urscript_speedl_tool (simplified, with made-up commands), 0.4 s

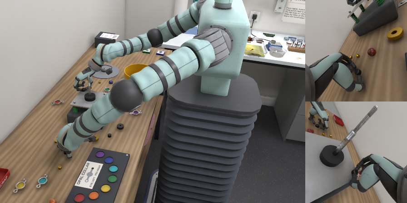R -264 722 1103, -6 100 -3, -91 -7 -41, 3, tips 14 29 90, 16 52 91, 5 37 60. L -281 821 803, -4 100 5, 65 6 -76, 15, tips 14 -20 90, 14 -58 92, 5 -36 62. Base. Camera 822, 4 57 82, 100 -7 0

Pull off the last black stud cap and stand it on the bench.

right: speedl(in_tool([0.000, 0.000, 0.000, 0.00, 0.00, 0.00]), a=5)
right: rq_move(255)
right: set_thumb([0.001, 0.004, -0.003])
right: set_index([0.001, -0.003, -0.002])
right: set_middle([0.000, 0.000, -0.007])
left: speedl(in_tool([0.001, -0.003, -0.050, 0.00, 0.00, 0.00]), a=5)
left: rq_move(208)
left: set_thumb([0.000, 0.000, 0.000])
left: set_index([0.000, 0.000, 0.000])
left: set_middle([0.000, 0.000, 0.000])
set_base([0.000, 0.000, 0.000])
